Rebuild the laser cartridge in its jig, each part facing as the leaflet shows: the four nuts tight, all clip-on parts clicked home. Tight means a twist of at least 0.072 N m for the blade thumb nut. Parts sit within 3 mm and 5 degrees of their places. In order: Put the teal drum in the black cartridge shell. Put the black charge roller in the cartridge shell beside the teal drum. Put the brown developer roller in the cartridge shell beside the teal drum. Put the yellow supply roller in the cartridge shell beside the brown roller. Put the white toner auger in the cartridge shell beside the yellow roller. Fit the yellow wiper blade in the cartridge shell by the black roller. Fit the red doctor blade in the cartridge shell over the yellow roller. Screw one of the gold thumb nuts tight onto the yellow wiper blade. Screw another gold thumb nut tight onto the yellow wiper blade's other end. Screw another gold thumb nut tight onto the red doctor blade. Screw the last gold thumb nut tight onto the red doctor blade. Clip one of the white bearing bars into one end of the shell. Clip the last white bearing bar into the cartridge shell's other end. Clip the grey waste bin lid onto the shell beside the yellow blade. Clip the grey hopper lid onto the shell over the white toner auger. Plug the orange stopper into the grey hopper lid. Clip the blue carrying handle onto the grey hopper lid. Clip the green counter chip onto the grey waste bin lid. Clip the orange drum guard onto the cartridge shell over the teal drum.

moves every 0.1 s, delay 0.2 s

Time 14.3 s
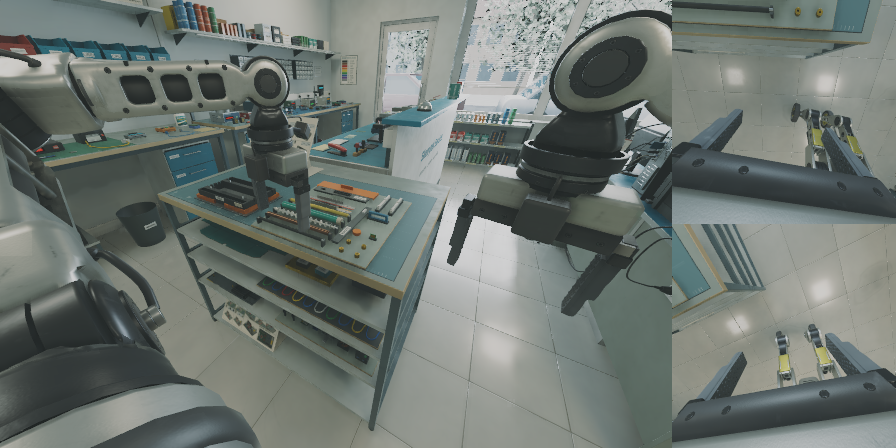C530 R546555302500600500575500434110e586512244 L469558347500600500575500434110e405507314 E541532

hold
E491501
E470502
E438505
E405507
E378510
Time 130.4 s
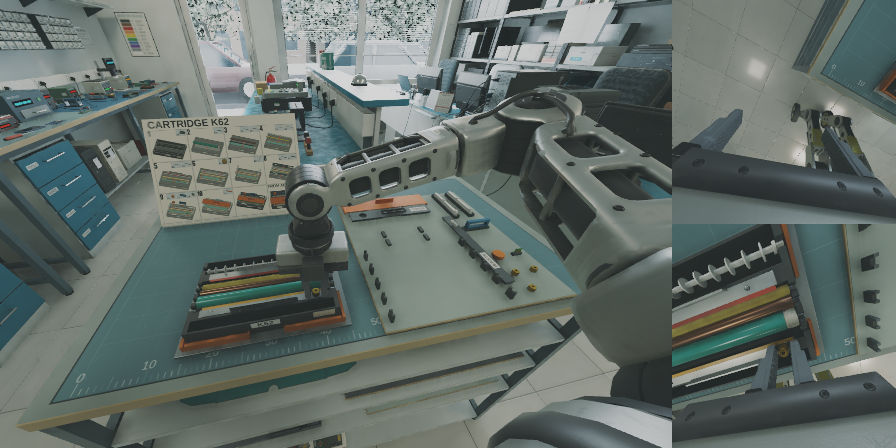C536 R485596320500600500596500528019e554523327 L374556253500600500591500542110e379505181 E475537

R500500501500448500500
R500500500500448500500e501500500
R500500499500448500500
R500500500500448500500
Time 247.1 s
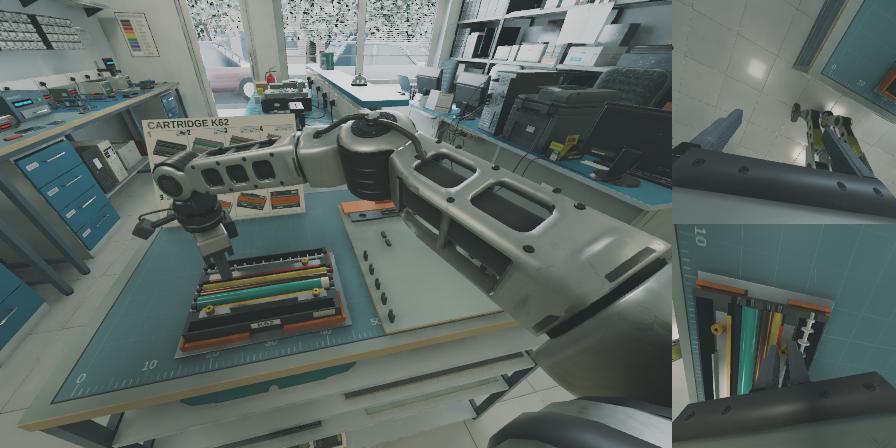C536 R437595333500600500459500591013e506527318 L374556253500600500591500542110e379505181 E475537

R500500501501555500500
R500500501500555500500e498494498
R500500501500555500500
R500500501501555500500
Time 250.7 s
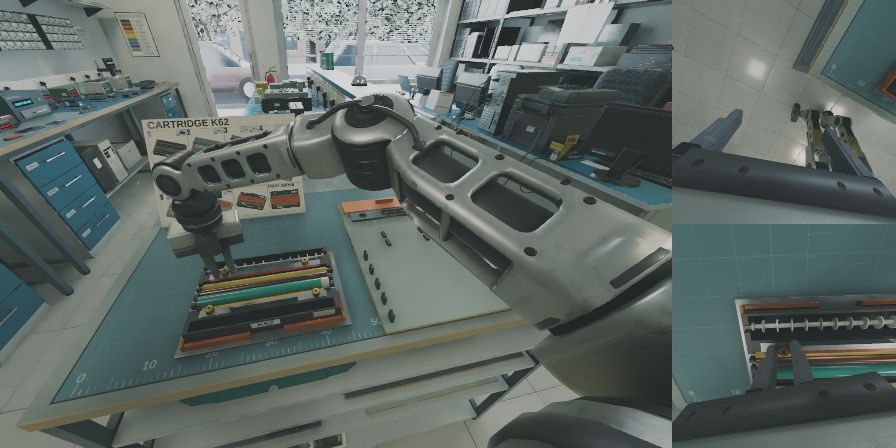C536 R437595332500600500583499556019e505523317 L375556253500600500591500542110e379505181 E475537

R500500500500445500500e500503501
R500500500500445500500
R500500500500445499500
R500501500500445499500e500503500
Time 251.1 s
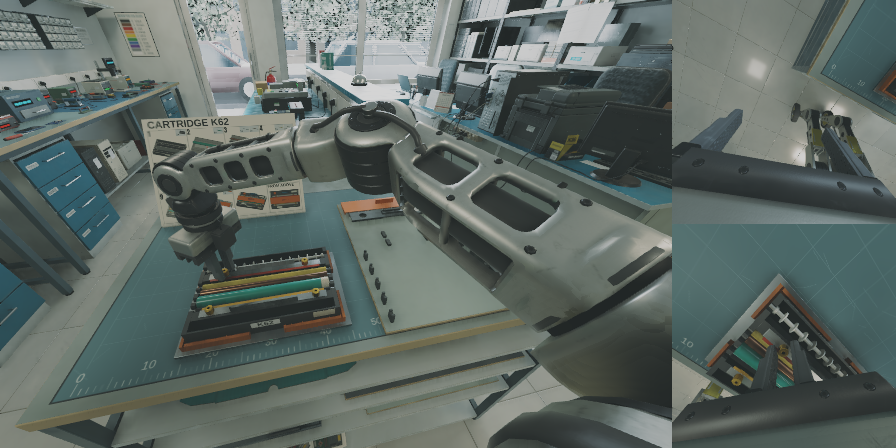C536 R437595333500600500515500599019e506525318 L375556253500600500591500542110e379505181 E475537

R500500500500445500500
R500500500500445500500
R500500500500446500500
R500500500500446500500e500503501
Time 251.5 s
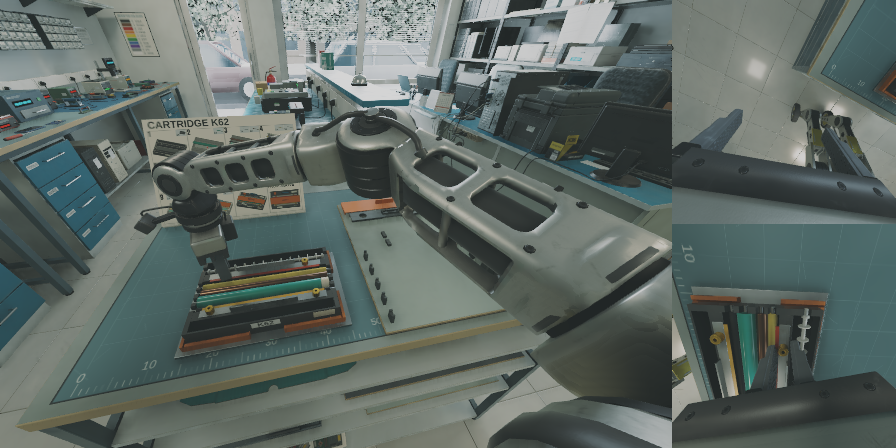C536 R437595333500600500437500578019e506527318 L374556253500600500591500542110e379505181 E475537

R500500500500445500500
R500500500500445500500
R500500500500445500500e500503501
R500500500500445499500
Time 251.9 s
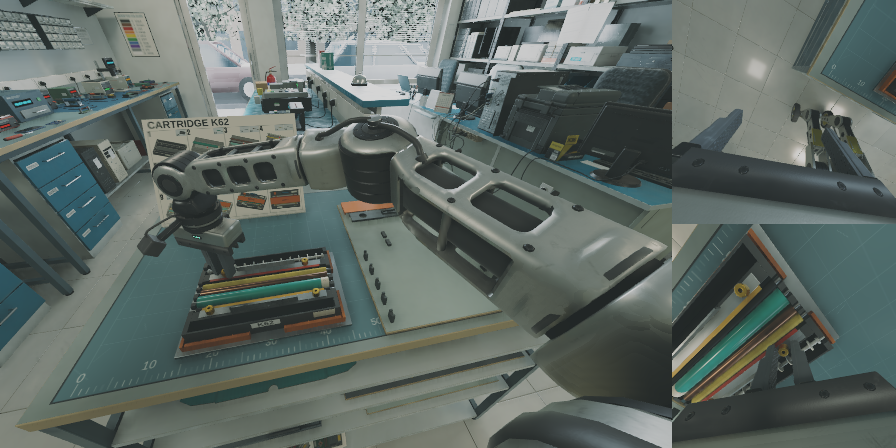C536 R437595333500600500400500507019e507529319 L375556253500600500591500542110e379505181 E475537

R500500500500445500500e499500500
R500501500500446500500
R500500500500446500500
R500500500500457500500
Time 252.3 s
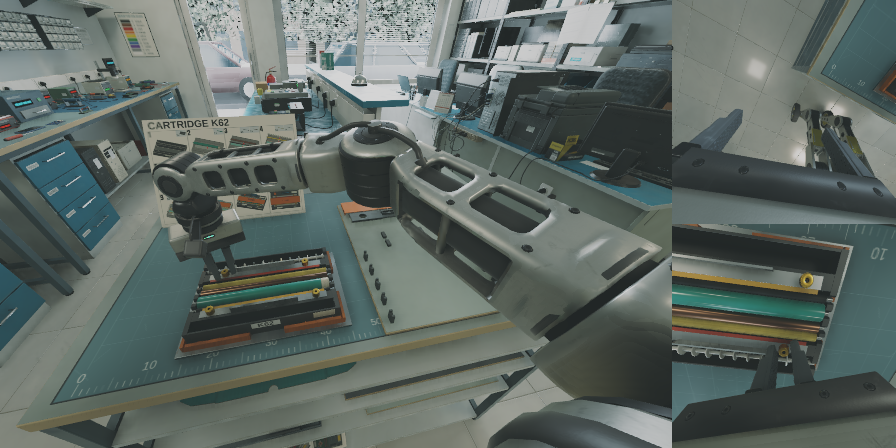C536 R437595333500600500427501431019e507530319 L375556253500600500591500542110e379505181 E475537

R500500500500479500500
hold
R500500500
hold
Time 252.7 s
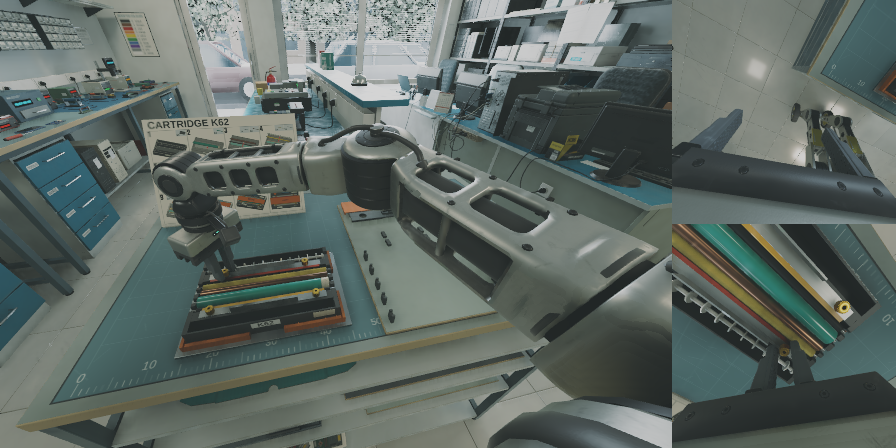C536 R437595333500600500459500409019e507531319 L375556253500600500591500542110e379505181 E475537

R500500500500500500490
hold
hold
hold
R500500501500513500500e500495499
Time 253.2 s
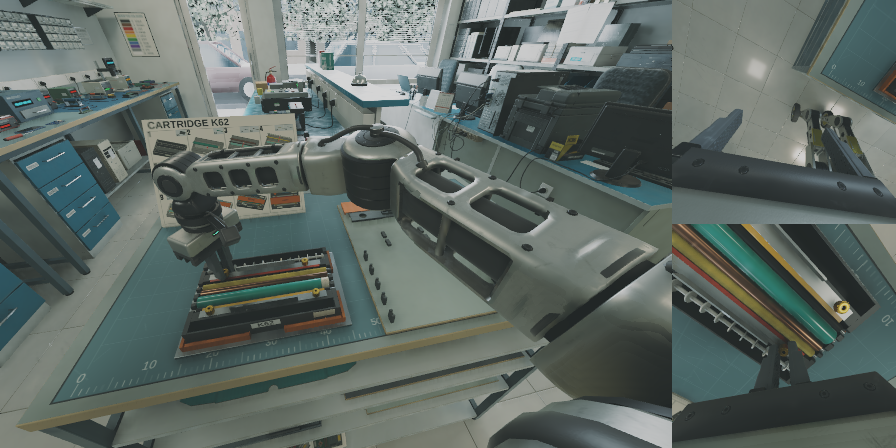C536 R437595332500600500459500409013e507531319 L375556253500600500591500542110e379505181 E475537

R500500501500535500500
R500500501500549500500
R500500501500554500500
R500500500501555500500e499495499
